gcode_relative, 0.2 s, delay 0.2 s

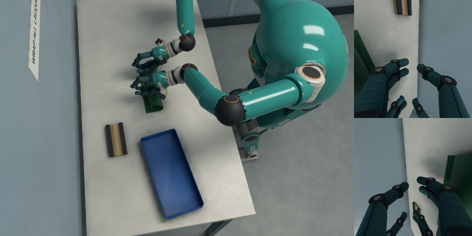R 649 -66 91, 88 4 -48, -48 -3 -88, 18, tips 0 -17 145, 12 16 147, -12 20 148. L 664 47 96, 87 -13 -48, 47 -7 88, 16, tips 0 17 146, 12 -17 147, -12 -16 147. Base. Camera 666 757 1197, -12 -44 -89, -99 16 5

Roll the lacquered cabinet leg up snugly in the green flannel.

T1 G91 G1 X-19.2 Y0.0 Z-3.5 A0.1 B6.5 C-0.7 S16.4
T2 G91 G1 X-20.7 Y-0.3 Z-3.8 A1.0 B6.4 C-0.4 S16.1
